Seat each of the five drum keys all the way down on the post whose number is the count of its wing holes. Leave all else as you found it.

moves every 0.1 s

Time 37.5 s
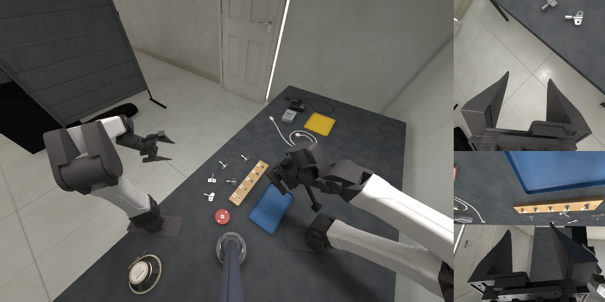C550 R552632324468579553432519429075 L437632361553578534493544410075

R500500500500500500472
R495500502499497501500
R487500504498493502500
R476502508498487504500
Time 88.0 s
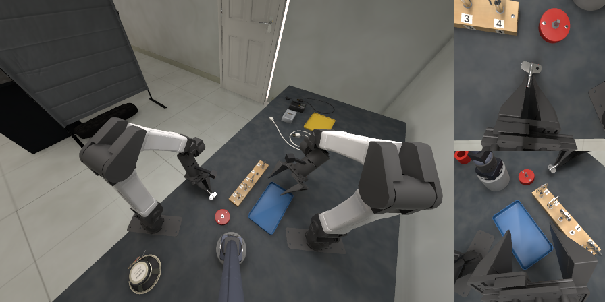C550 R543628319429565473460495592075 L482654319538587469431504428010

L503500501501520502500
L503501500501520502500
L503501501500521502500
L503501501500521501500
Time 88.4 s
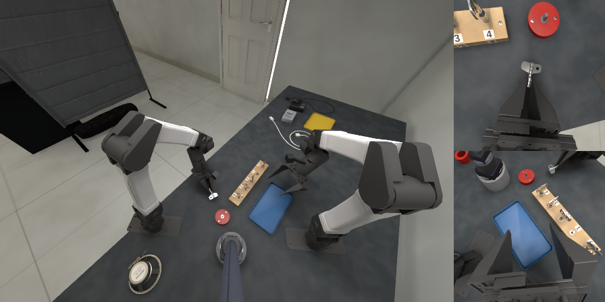C550 R543628319429565473460495592075 L484654320526588460413503451010

L503501501500521501500
L503502501500521501500
L503502502500521502500
L503502502500521502500
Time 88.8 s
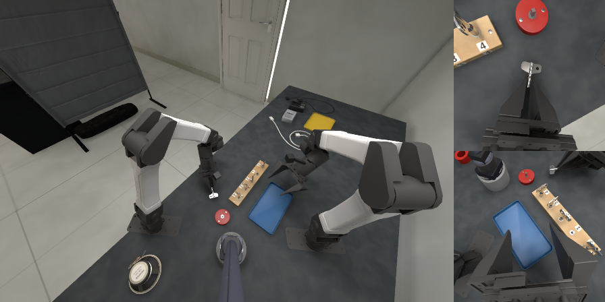C550 R543628319429565473460495592075 L485655321513589455403502476010

L502503501500521502500
L502504501500521501500
L503504501500520501500
L502505501500517501500
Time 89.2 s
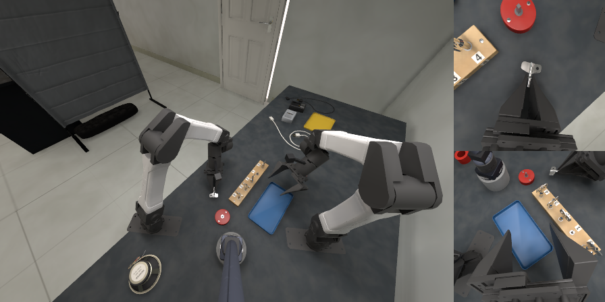C550 R543628319429565473460495592075 L487656321502589454400502499010

L501505500499513502500
L500504500499508501500
L499503500500504501540
L499501499500502501540
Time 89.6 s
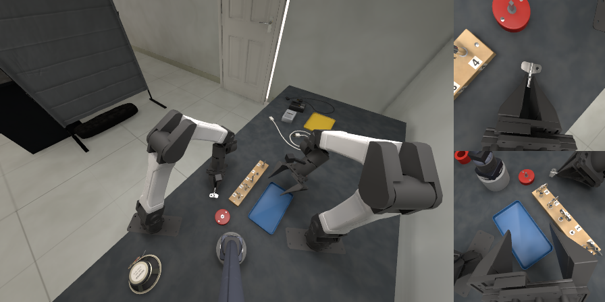C550 R543628319429565473460495592075 L487658322495589454401501511023

L499501500500501501540
L499500500
hold
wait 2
L501498499504500498500
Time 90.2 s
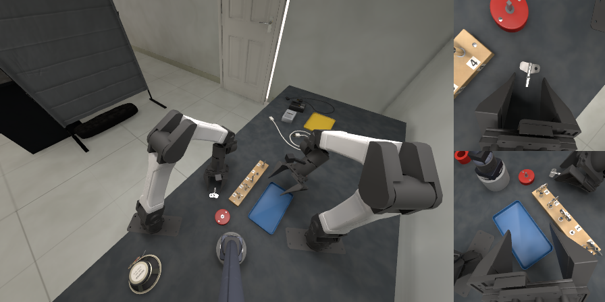C550 R543628319429565473460495592075 L487658322494589455401500512052

L501496499509500498500
L501495498515500497500
L500496498519500497500
L500497498522500496500
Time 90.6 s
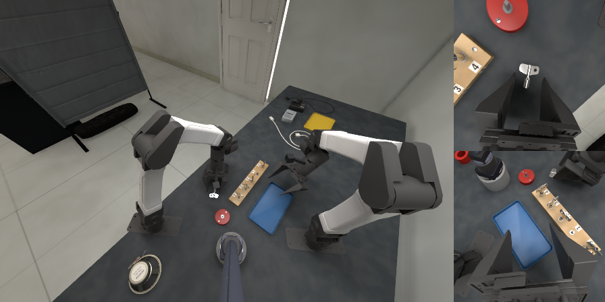C550 R543628319429565473460495592075 L487656321497595469401501512052

L501498499522500496500
L501499499522500496500
L501499499522500496500
L500499498522500496500
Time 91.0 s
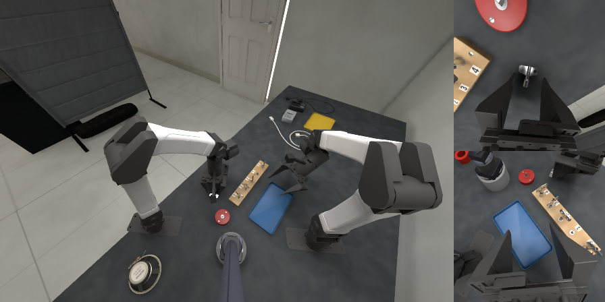C550 R543628319429565473460495592075 L487655320502600501401502513052

L500499498522500496500
L500500498522500496500
L500500498522500496500
L500500498522499496500
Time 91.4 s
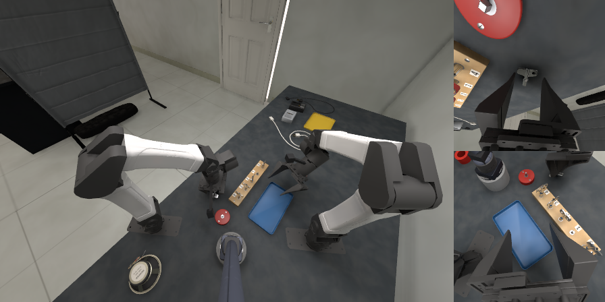C550 R543628319429565473460495592075 L487655319506597525401503514052

L501500498522499495500
L501500498522500495500
L501500498522500495500
L501501498522500496500
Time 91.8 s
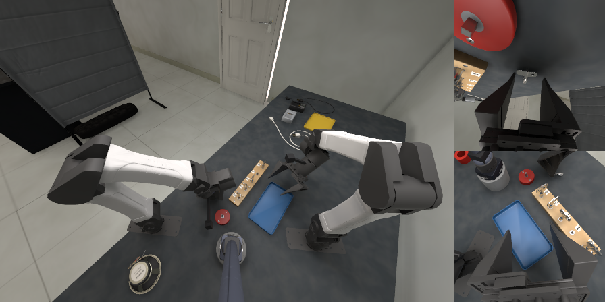C550 R543628319429565473460495592075 L486655318511583555401503514052

L501501498521500496500
L501502499517500496500
L502502499512500496500
L502502500507501497500
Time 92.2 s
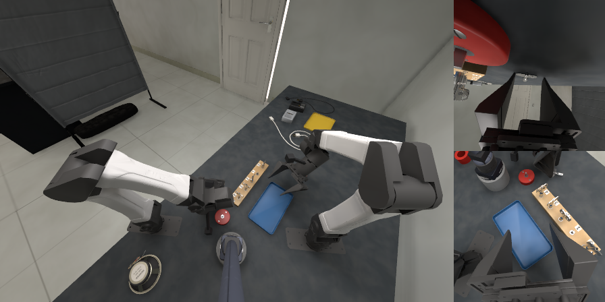C550 R543628319429565473460495592075 L486656317514570570401504515052

L502502500
L501501501502500499500
hold
hold
L502499501501498499500
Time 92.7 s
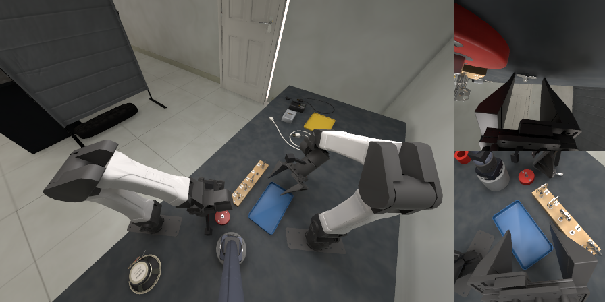C550 R543628319429565473460495592075 L486657317514569571401504516052

L503497501
L504497502501497499500
L504499502
L503501501500499499500
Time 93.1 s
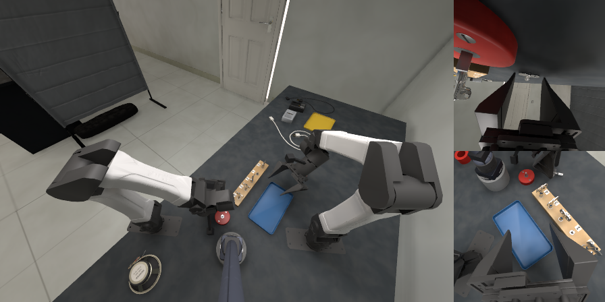C550 R543628319429565473460495592075 L487656317513569571401505514052

L502502501
hold
L501501500
hold
hold
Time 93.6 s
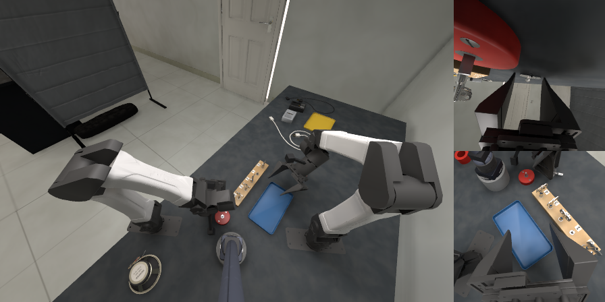C550 R543628319429565473460495592075 L488657317513569572401505513052

L501500500500499499460
L501500500500499499460
L500500500500500499460
L500500500501500500490
L500497500501500500490
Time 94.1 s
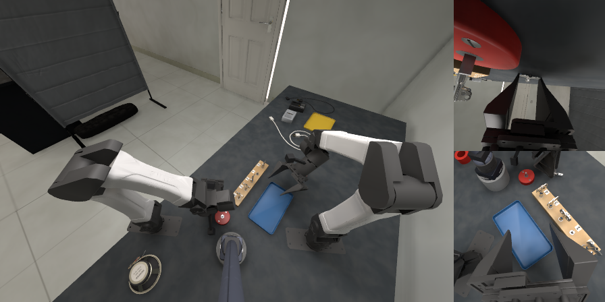C550 R543628319429565473460495592075 L488657317514568572401506513037

L499493501500500500490
L500486501
L501481500500500500500
L500482500
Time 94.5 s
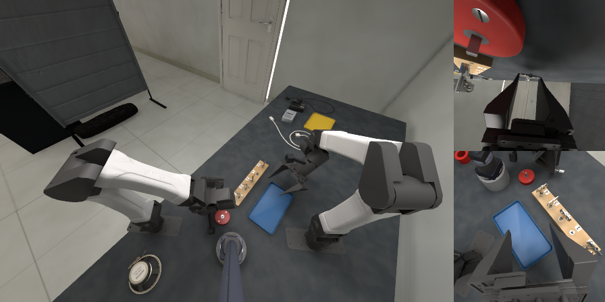C550 R543628319429565473460495592075 L488652317514568572401506513037

L499489501
hold
hold
L500499500
L502495501498499499500
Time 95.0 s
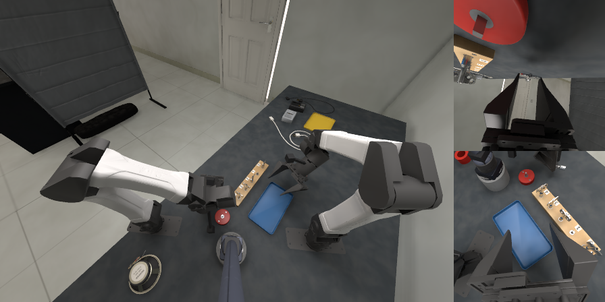C550 R543628319429565473460495592075 L488650317513568572401506513037

L506487503495497498500
L511482505490496496500
L514482508486494494500
L516485509483493494500
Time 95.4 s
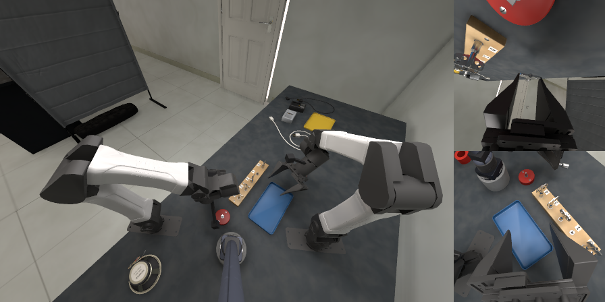C550 R543628319429565473460495592075 L491645319514574566401511508037

L517487510481492494500
L518489511481492493500
L518490510481492493500
L518492510481492493500
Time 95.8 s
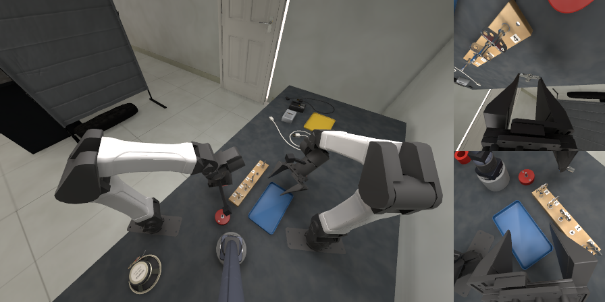C550 R543628319429565473460495592075 L499640324516587546403522493037

L518493510481492493500
L518494509481492494500
L518493509481492494500
L518494509481491493500
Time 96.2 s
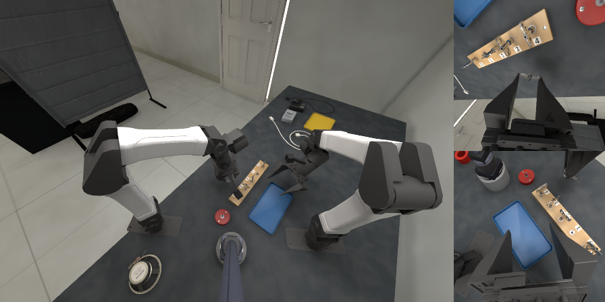C550 R543628319429565473460495592075 L506637327521594526406527478037

L518494509481491493500
L518495509481492493500
L519495509481492493500
L519496509481492493500
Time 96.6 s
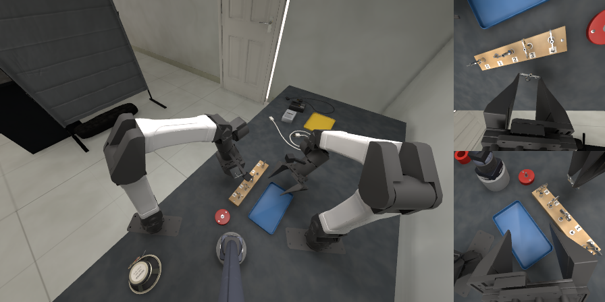C550 R543628319429565473460495592075 L513635331529596505412528462037

L519496509481491493500
L519496509481491493500
L520496509481492493500
L520498510481492493500
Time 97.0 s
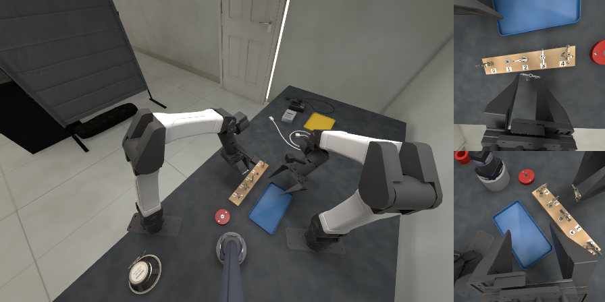C550 R543628319429565473460495592075 L521634335538591487420526446037

L520499510480492493500
L519500510480492493500
L519500511480492493500
L520503510480492493500
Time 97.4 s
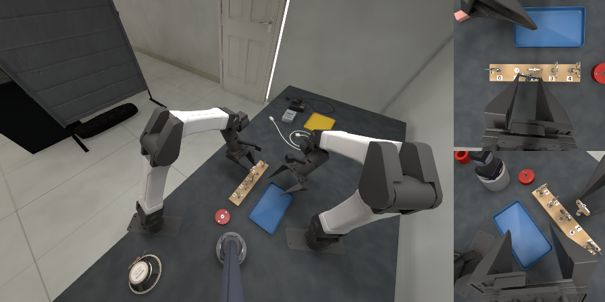C550 R543628319429565473460495592075 L527634338547583471427519434037

L520506510481492493500
L518509509483493494500
L515513508486494495500
L510513505491496496500
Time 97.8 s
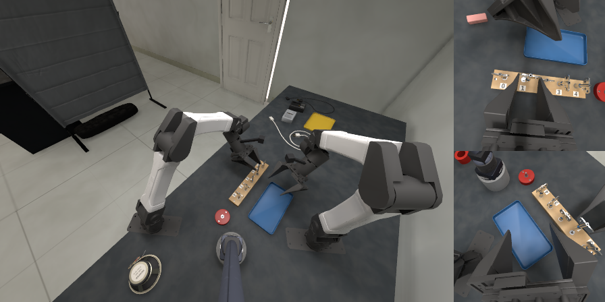C550 R543628319429565473460495592075 L535637342558570458436508424037

L505509503495498498500
hold
hold
hold
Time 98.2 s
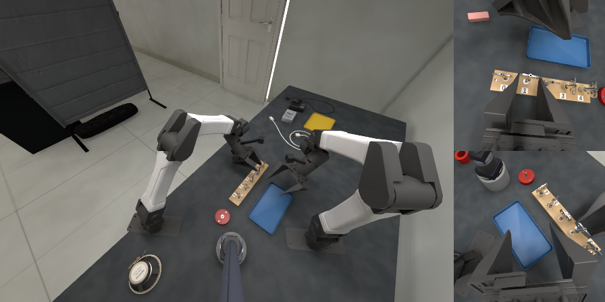C550 R543628319429565473460495592075 L536640343560567456437506423037

L500502502499499499500
L499504503498498499500
L499505502
L500504501
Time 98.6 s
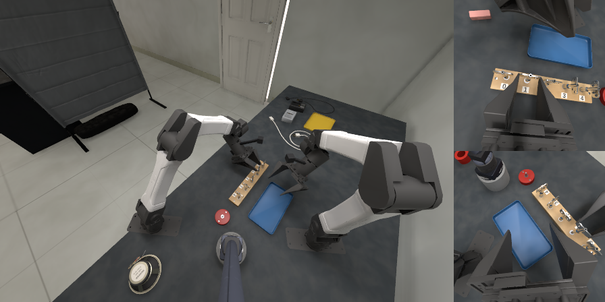C550 R543628319429565473460495592075 L535641344560567457438506422037

L501503500
L500503500500500499500
hold
L499504500
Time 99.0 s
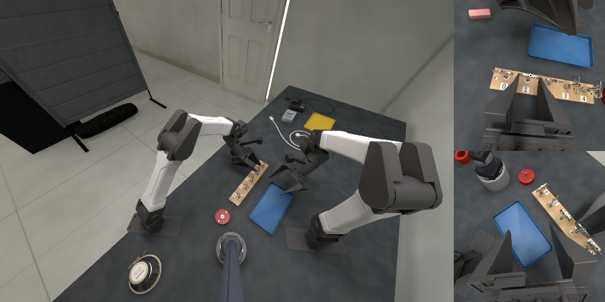C550 R543628319429565473460495592075 L535642344561566457438506422037

L499505501
L500506501
L500507500
L501508500501500501500
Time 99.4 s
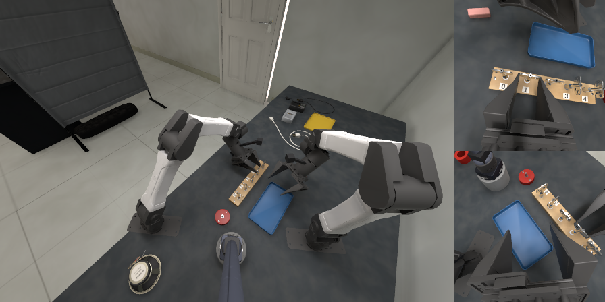C550 R543628319429565473460495592075 L535643344561566456438506422037

L501509499502500502500
L501508499
L501507500501500502500
hold
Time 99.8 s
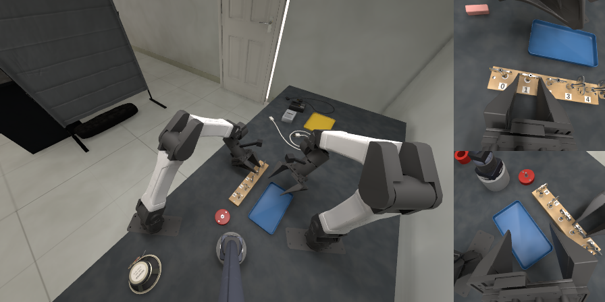C550 R543628319429565473460495592075 L536645343560567456438506422037

hold
L500505501501500501510
L500505501501500501508
hold
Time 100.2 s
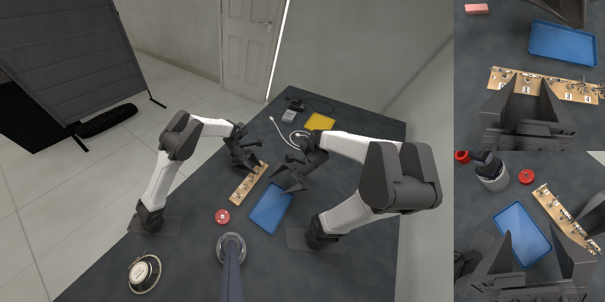C550 R543628319429565473460495592075 L536645343560567456437505422047

hold
L500501501
L497491503
L491479506500499500500
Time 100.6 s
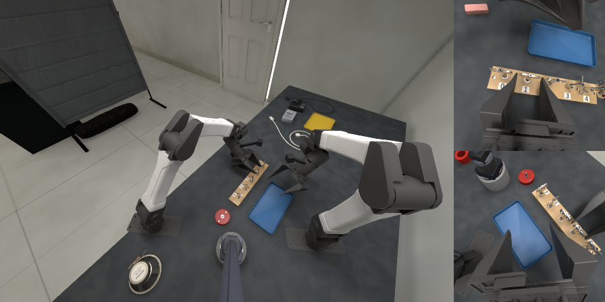C550 R543628319429565473460495592075 L535643344560567456438505422045

L481467509500496499500
L471459514500492499530
L465457516500489500500
L463458517500488500500
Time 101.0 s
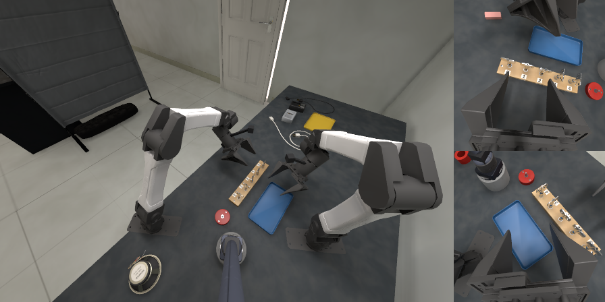C550 R543628319429565473460495592075 L524629349565567463446506416075

L468466516500489500500
L475475513500492500500
L485486507500495500500
L492492503
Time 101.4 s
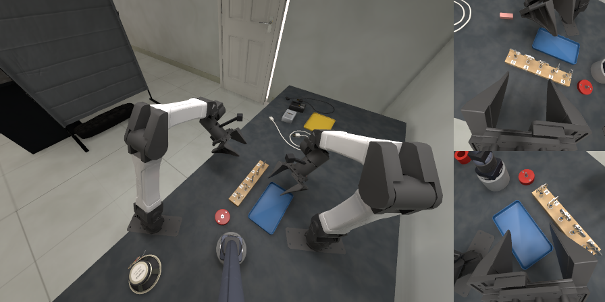C550 R543628319429565473460495592075 L516620353568567470455506411075

hold
hold
hold
hold
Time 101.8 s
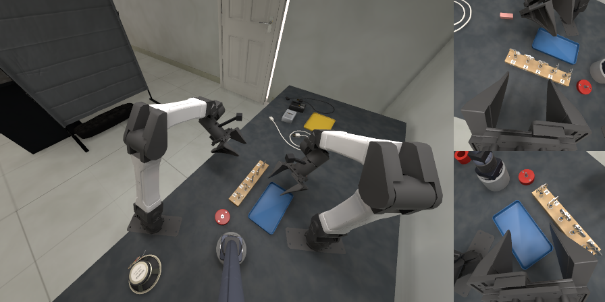C550 R543628319429565473460495592075 L516620354568567470455506411075

hold
hold
hold
hold
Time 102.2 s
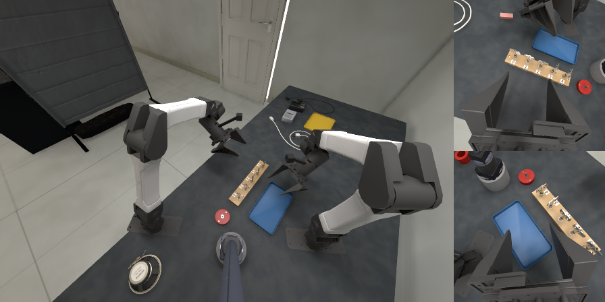C550 R543628319429565473460495592075 L516620354568567470455506411075

done
